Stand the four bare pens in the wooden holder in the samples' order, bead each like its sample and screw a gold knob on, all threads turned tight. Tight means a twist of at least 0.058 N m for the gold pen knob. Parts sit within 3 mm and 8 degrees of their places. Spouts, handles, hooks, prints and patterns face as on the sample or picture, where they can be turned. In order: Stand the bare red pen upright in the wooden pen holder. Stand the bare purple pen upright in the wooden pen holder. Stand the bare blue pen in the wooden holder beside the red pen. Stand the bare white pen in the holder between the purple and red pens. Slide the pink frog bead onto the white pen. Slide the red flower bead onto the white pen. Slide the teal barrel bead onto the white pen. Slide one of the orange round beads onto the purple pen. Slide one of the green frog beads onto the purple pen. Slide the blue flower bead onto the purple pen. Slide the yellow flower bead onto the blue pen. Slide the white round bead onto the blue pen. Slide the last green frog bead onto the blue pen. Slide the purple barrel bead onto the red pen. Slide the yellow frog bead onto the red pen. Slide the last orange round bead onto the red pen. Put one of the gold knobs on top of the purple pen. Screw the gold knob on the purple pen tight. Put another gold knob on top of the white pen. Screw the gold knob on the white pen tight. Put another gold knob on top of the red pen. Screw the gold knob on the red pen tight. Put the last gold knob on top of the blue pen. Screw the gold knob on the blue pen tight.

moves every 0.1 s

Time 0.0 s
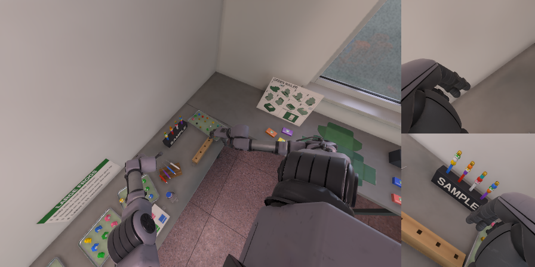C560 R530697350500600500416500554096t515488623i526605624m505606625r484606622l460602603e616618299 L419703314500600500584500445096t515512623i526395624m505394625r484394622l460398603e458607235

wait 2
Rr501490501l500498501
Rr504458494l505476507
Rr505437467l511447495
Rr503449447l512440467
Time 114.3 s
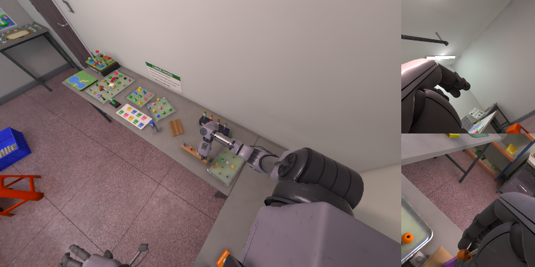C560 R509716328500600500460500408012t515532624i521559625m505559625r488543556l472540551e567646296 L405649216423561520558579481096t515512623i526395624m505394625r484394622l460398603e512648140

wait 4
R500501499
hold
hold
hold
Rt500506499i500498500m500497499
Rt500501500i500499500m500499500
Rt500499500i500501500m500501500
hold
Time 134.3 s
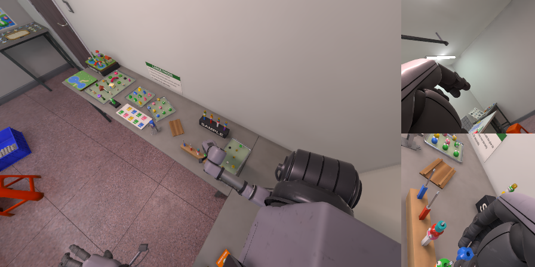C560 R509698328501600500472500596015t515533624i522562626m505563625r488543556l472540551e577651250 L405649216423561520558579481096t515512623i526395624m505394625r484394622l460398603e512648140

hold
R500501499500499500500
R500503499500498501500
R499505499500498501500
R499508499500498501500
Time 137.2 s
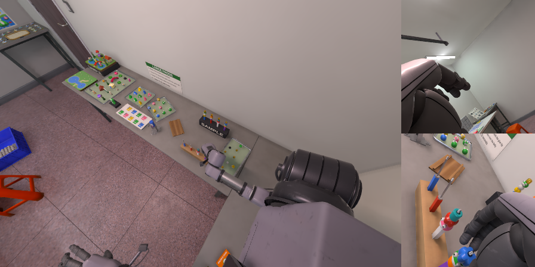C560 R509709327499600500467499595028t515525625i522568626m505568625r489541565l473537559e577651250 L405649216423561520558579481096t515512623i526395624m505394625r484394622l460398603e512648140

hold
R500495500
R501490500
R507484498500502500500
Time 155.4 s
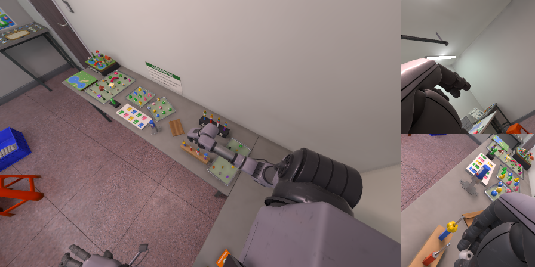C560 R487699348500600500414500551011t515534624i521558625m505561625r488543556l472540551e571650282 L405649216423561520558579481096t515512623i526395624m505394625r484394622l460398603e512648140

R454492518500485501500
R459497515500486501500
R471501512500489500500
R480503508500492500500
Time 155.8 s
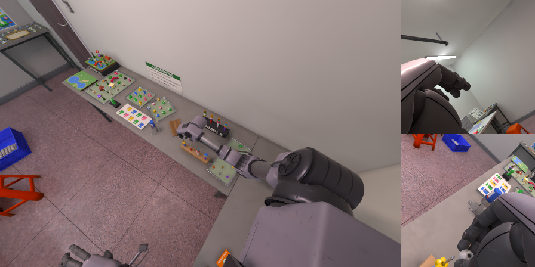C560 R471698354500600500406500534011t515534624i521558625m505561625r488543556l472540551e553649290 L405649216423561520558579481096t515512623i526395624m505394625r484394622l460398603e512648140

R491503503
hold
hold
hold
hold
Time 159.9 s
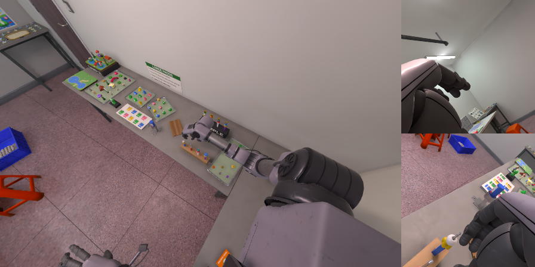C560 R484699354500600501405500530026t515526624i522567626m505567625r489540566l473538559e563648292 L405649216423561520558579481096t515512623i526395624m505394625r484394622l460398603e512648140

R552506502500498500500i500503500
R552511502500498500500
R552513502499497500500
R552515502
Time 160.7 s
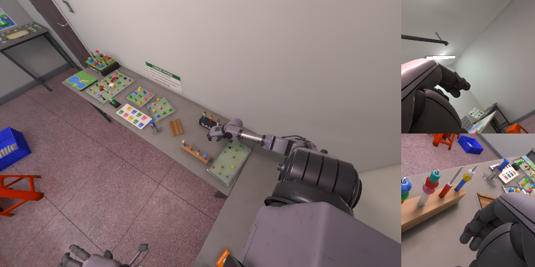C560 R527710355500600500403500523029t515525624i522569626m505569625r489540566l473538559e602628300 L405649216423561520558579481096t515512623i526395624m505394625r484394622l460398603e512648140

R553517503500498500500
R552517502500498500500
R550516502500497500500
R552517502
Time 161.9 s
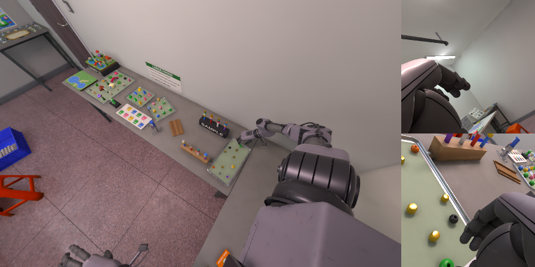C560 R580727357500600501401500515029t515525624i522569626m505569625r489540566l473538559e610615308 L405649216423561520558579481096t515512623i526395624m505394625r484394622l460398603e512648140

hold
hold
R500505501
R500510501
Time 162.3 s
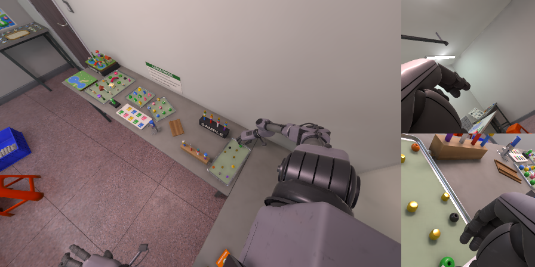C560 R581728357501600501401501515029t515525624i522569626m505569625r489540566l473538559e610615307 L405649216423561520558579481096t515512623i526395624m505394625r484394622l460398603e512648140

R499517500
R500522500499500500500
R500523500
R499520500
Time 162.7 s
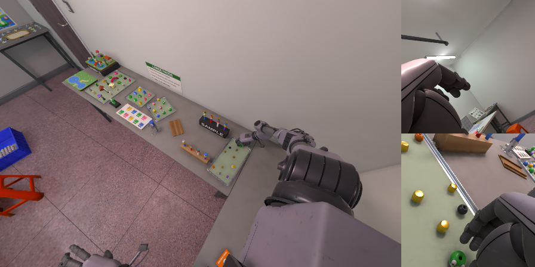C560 R580737357500600500401500515029t515525624i522569626m505569625r489540566l473538559e600625307 L405649216423561520558579481096t515512623i526395624m505394625r484394622l460398603e512648140

R500514500
R500509500
R500504500
hold
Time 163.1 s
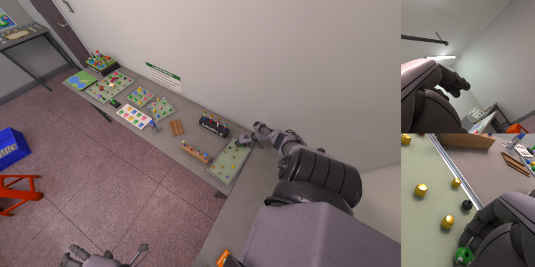C560 R580740357500600500401500515029t515525624i522569625m505569625r489540566l473538559e593629308 L405649216423561520558579481096t515512623i526395624m505394625r484394622l460398603e512648140

hold
Rt500502500i500498500m500499500
Rt500505500i499494500m500495500
Rt500505500
Rt500505500i499494500m500495500
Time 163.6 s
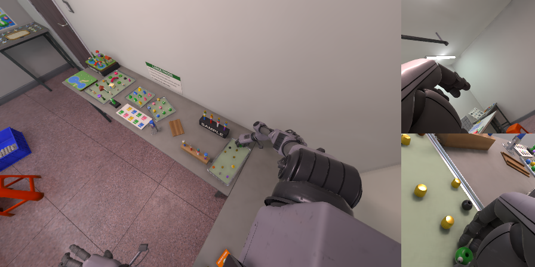C560 R580740357500600500401500515022t515529624i522565626m505565625r489540566l473538559e593629308 L405649216423561520558579481096t515512623i526395624m505394625r484394622l460398603e512648140

Rt500504500i499493500m500495500
Rt500504500m500495500
R501501500t500499500i499492499m500501500
Rt500505499i500496499m500498499
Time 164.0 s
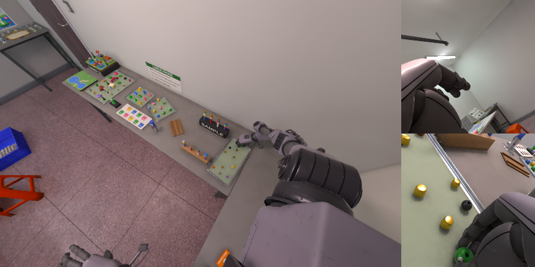C560 R580740357500600500401500515018t515529625i522562626m505562626r489540566l473538559e593629308 L405649216423561520558579481096t515512623i526395624m505394625r484394622l460398603e512648140

Rt501510497i500495498m500496498r500500498l500500498
Rt501515496i500495498m500494498r500500497
Rm500495498l500500497
Ri499493498m500494498r500500497
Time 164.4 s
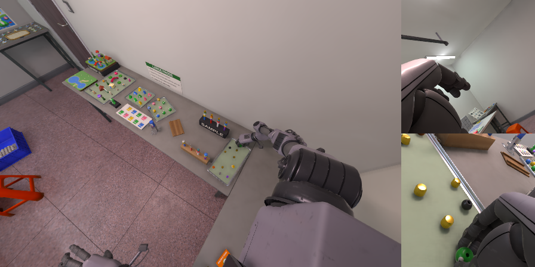C560 R580740357500600500401500515016t515531624i522561626m505562625r489540563l473538557e593629308 L405649216423561520558579481096t515512623i526395624m505394625r484394622l460398603e512648140

Rr500500497l500500498
Rl500500498
Rr500500497l500500498
hold
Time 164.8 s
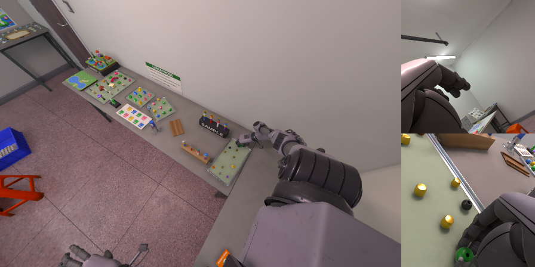C560 R580740357500600500401500515016t515531624i522561626m505562625r489540559l473538554e593629308 L405649216423561520558579481096t515512623i526395624m505394625r484394622l460398603e512648140

R496498500r500501497l500501498
R490494499500502500500
R480489499500506500500t502511497m500495498r500501498l500501498
R473486499500510500500t502509497i500495498m500496498r500501499
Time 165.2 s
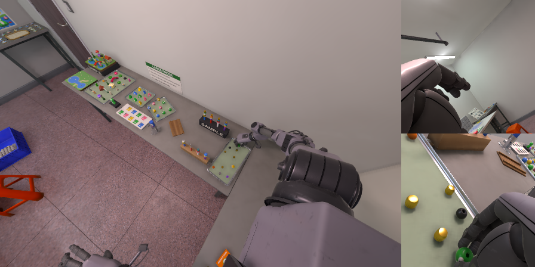C560 R575737357501600499402501521016t515531624i522561626m505562625r488541557l473539552e600626306 L405649216423561520558579481096t515512623i526395624m505394625r484394622l460398603e512648140

R467485498500514500500r500501499l500501499
R465485498500517500500r500501499
R465486498500518500500t501511498i500494499
R468487498501516501500t501512497m500495498
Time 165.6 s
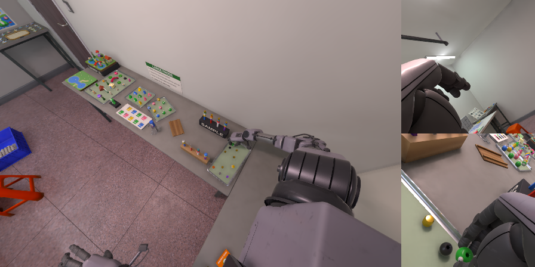C560 R561731356501600499410502543016t515531624i522561626m505562625r488543556l472540551e609623299 L405649216423561520558579481096t515512623i526395624m505394625r484394622l460398603e512648140

R469487498501516501500t501513497i499493498
R469487499500516501500
R467486499500518500500l500501499
R466486499501519500500
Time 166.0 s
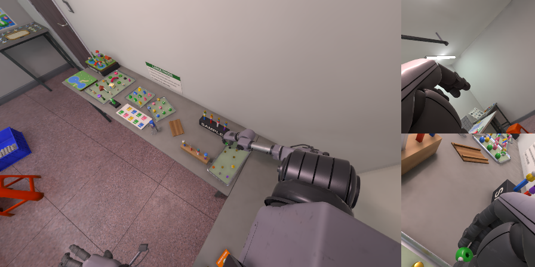C560 R548725356501600499422501563016t515531625i522561626m505562625r488543556l472540551e608629290 L405649216423561520558579481096t515512623i526395624m505394625r484394622l460398603e512648140

R465485499501519500500
R464484499501519500500
R465484500501519500500
R464484500501520500500
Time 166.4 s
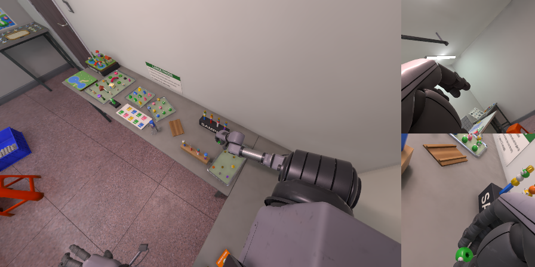C560 R533718355500600500442501582016t515531625i522561626m505562625r488543556l472541550e601637283 L405649216423561520558579481096t515512623i526395624m505394625r484394622l460398603e512648140

R464484499500520500500
R464485499500519500500
R464485499500519500500
R464485499500519500500t501512496
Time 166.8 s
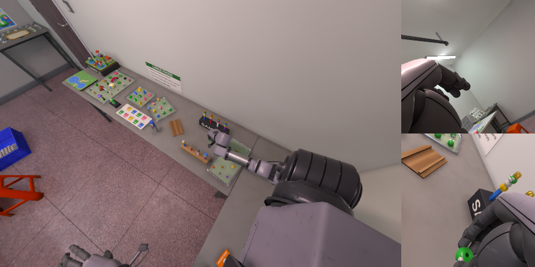C560 R518712355500600499468501595016t515531625i522561626m505562625r488543556l472541550e587646278 L405649216423561520558579481096t515512623i526395624m505394625r484394622l460398603e512648140

R464485499500519500500
R464485499500519500500t501513496
R463486498500519500500
R463487498500519499500t501512497
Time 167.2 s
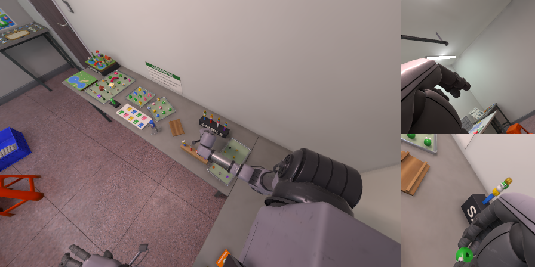C560 R503706355499600499495501600016t515531624i522561626m505562625r488543556l472541550e567652274 L405649216423561520558579481096t515512623i526395624m505394625r484394622l460398603e512648140

R464488498500518499500t501511497i500494498
R464488499501518500500
R463489499501519500500t501510498i500495499m500496499
R462490499500519500500
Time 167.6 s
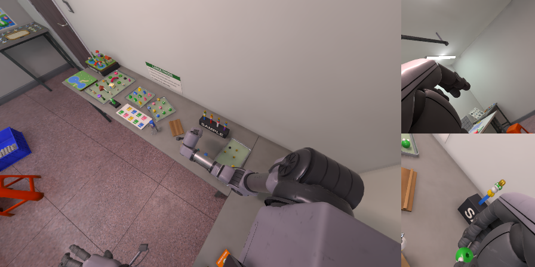C560 R487701354500600500522500597016t515531624i522561626m505562625r488543556l472541550e545652273 L405649216423561520558579481096t515512623i526395624m505394625r484394622l460398603e512648140

R462490499500519500500
R465493499500518499500t502511497m500495498
R469496499500515499500t502512497i500493498
R476498499500511500500t502513496m500494497
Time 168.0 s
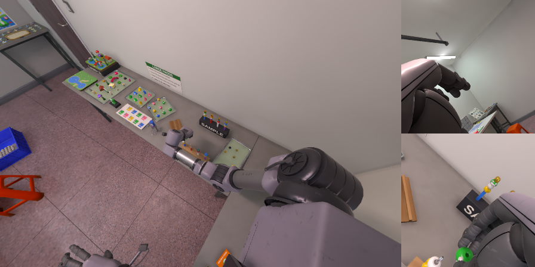C560 R473698354500600500545500589016t515531625i522561626m505562625r488543556l472541550e525647276 L405649216423561520558579481096t515512623i526395624m505394625r484394622l460398603e512648140

R485500499500507500500
Rt501512496m500495498
R499500500500501500500t501509498i500494498m500496499
hold
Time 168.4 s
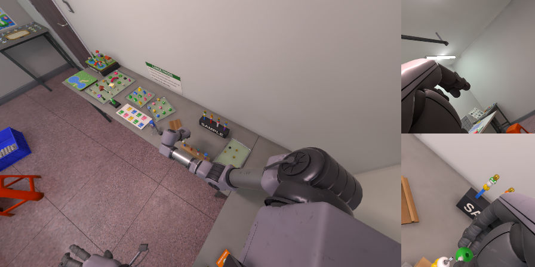C560 R471698354500600500549500587016t515530625i522561626m505562625r488543556l472541550e520644278 L405649216423561520558579481096t515512623i526395624m505394625r484394622l460398603e512648140

R500500500l500499501
Rt501510497i500495498
R499501501
R498503503
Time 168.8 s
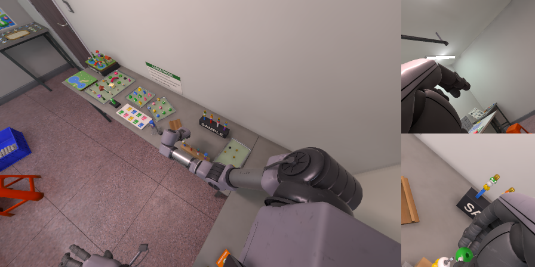C560 R470699354500600500549500587016t515531624i522561626m505562625r488543556l472540551e520644278 L405649216423561520558579481096t515512623i526395624m505394625r484394622l460398603e512648140

R498506504
R498508503
R499511502
R499514501499500500500
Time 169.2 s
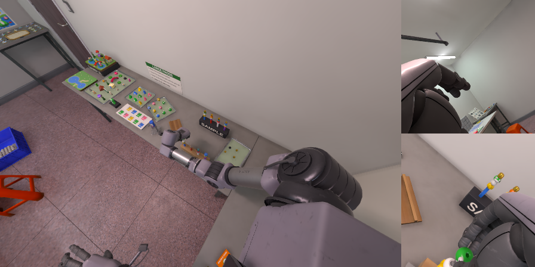C560 R470703355500600500549500587016t515531624i522561626m505562625r488543556l472540551e518643279 L405649216423561520558579481096t515512623i526395624m505394625r484394622l460398603e512648140

R500516500
R500515500
R500512500
R500507500
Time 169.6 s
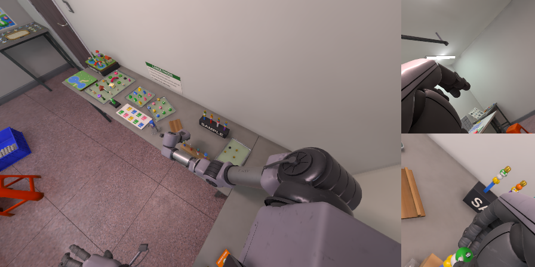C560 R469708355500600499549500587016t515531624i522561626m505562625r488543556l472540551e517642281 L405649216423561520558579481096t515512623i526395624m505394625r484394622l460398603e512648140

R500503500
hold
hold
Rt500506498i500497499m500497499
Rt500501500i500499500m500499500
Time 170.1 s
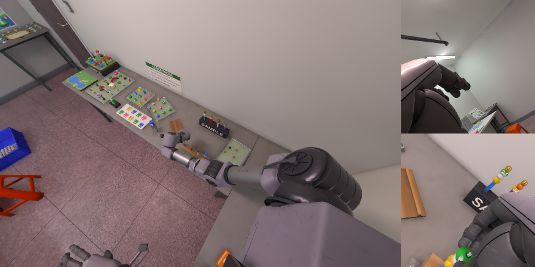C560 R469709355500600499549500587016t515530624i522561626m505562625r488543556l472540551e517642281 L405649216423561520558579481096t515512623i526395624m505394625r484394622l460398603e512648140

Rt500499500i500501500m500501500
hold
Ri500501500m500501500
Rt500499500i500501500m500501500
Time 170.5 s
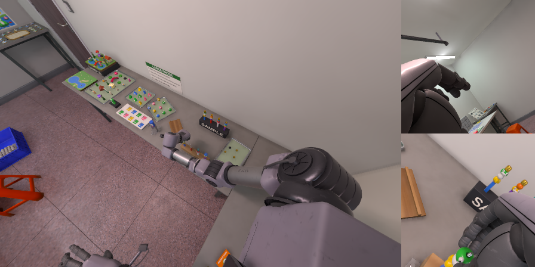C560 R469709355500600499549500587019t515529624i522563626m505563626r488543556l472540551e517642281 L405649216423561520558579481096t515512623i526395624m505394625r484394622l460398603e512648140

Rt500496500i500504500m500504500
Rt500495500i501506500m500505500r500499504l500499503
Rt500497500i500504500r500498506l500498505
Rt500500499m500501500r500498508l501498505
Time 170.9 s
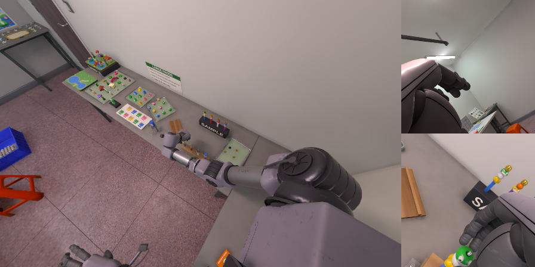C560 R470709355500600499549500587028t515525624i522568626m505568626r488541559l473539554e517642281 L405649216423561520558579481096t515512623i526395624m505394625r484394622l460398603e512648140

Rt500501500l500499505
Rr500500504
Rr500500502
Rl500500501
hold
R500499500
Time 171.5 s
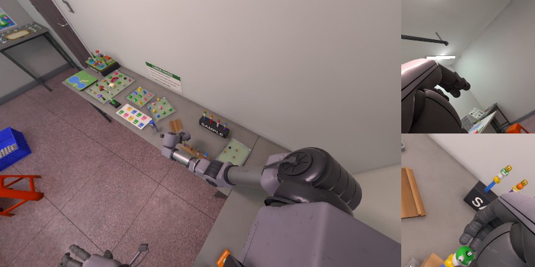C560 R469709355500600499549500587027t515525624i522568626m505568626r489540566l473538559e517642281 L405649216423561520558579481096t515512623i526395624m505394625r484394622l460398603e512648140

R501494499
R503487497500499500500
R509477493500498501500
R517472488500497500500
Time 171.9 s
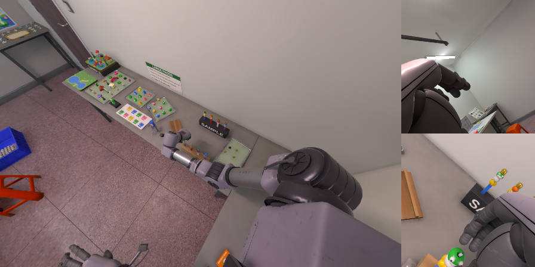C560 R471703354500600500548501588027t515525624i522568626m505568626r489540566l473538559e520644278 L405649216423561520558579481096t515512623i526395624m505394625r484394622l460398603e512648140

R527474481500495500500
R535480475500493500500t500503500i500498500m500498500
R541488470500492500500t500504499i500497499m500498499
R543496469500492499500t500501500i500498500m500499500
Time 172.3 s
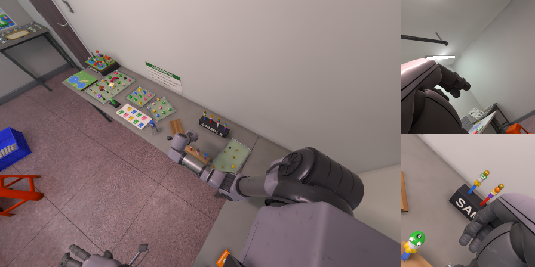C560 R484694344499600500540500592024t515528624i522566625m505566625r489540566l473538559e535651266 L405649216423561520558579481096t515512623i526395624m505394625r484394622l460398603e512648140

R544502468500492499500
R543506469500493500500t500500501m500499500
R542510469500493500500m500499500
R542513469500493500500t500501500
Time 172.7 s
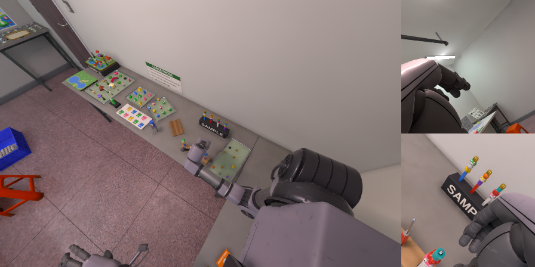C560 R502696331500600500530500596023t515528625i522566626m505565625r489540566l473538559e555654251 L405649216423561520558579481096t515512623i526395624m505394625r484394622l460398603e512648140

R541515470500492500500
R542516470500492500500
R541518471500493500500
R540520471500493500500
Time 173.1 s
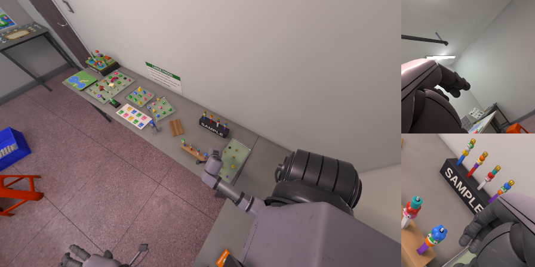C560 R519703318500600500519500598022t515529625i522566626m505565625r489540566l473538559e574649237 L405649216423561520558579481096t515512623i526395624m505394625r484394622l460398603e512648140

R540522471500492500500
R540524471500492500500
R537526473500493500500
R535529475499493500500
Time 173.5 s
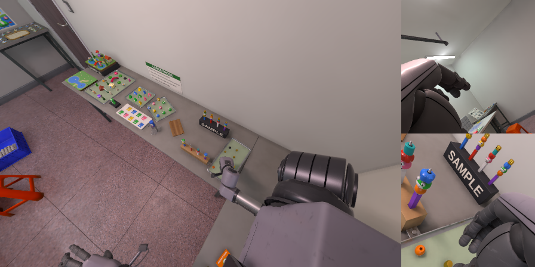C560 R536713306500600500508500600022t515528625i522566626m505565625r489540566l473538559e591640228 L405649216423561520558579481096t515512623i526395624m505394625r484394622l460398603e512648140

R531532478500493500500
R525531483500494500500
R515525488500495500500
R508517494
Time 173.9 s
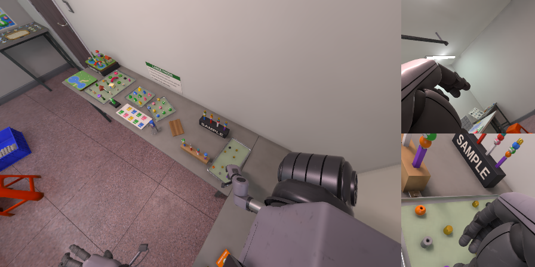C560 R546725299500600500499500600022t515528625i522566626m505565625r489540566l473538559e599635227 L405649216423561520558579481096t515512623i526395624m505394625r484394622l460398603e512648140

R503508498
hold
hold
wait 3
R499500501
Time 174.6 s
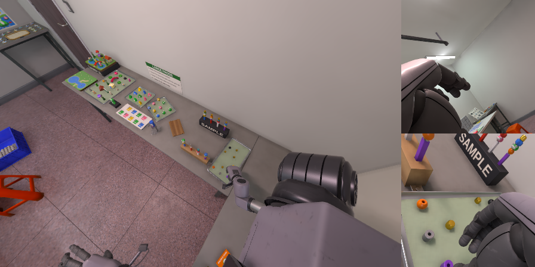C560 R547727298500600500498500600022t515528625i522566626m505565625r489540566l473538559e599635228 L405649216423561520558579481096t515512623i526395624m505394625r484394622l460398603e512648140

hold
hold
hold
R501504499
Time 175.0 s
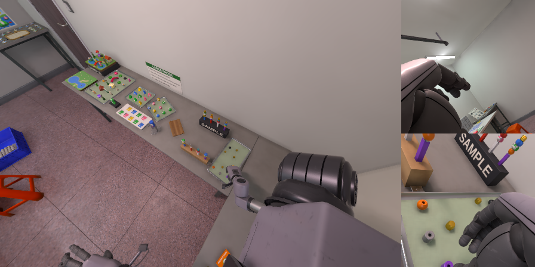C560 R547727298500600500498500600022t515528625i522566626m505565625r489540566l473538559e599636228 L405649216423561520558579481096t515512623i526395624m505394625r484394622l460398603e512648140

R501509499500499500500
R500516500
R500522500
R500523500499500500500
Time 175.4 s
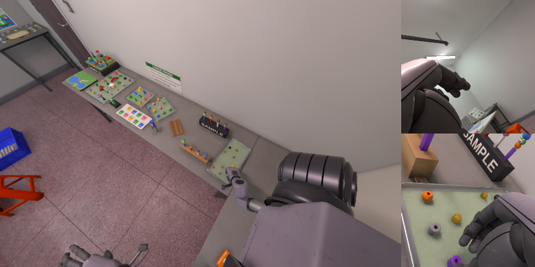C560 R547735298500600500497500600022t515528625i522566626m505565625r489540566l473538559e597637230 L405649216423561520558579481096t515512623i526395624m505394625r484394622l460398603e512648140

R501521499
R501514500
R500509500
hold
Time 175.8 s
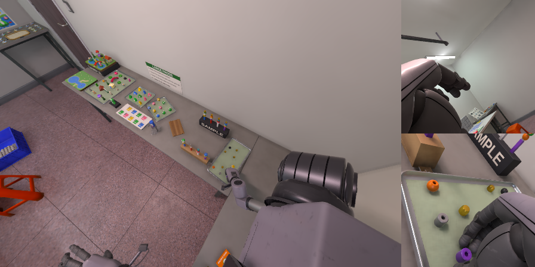C560 R547740298500600500497500600022t515528625i522565626m505565625r489540566l473538559e595640233 L405649216423561520558579481096t515512623i526395624m505394625r484394622l460398603e512648140

hold
Rt500502500i500497500m500498500
Rt500505500i499494500m500495500
Rt500505500i499494500m500495500
Rt500505500i499493500m500495500
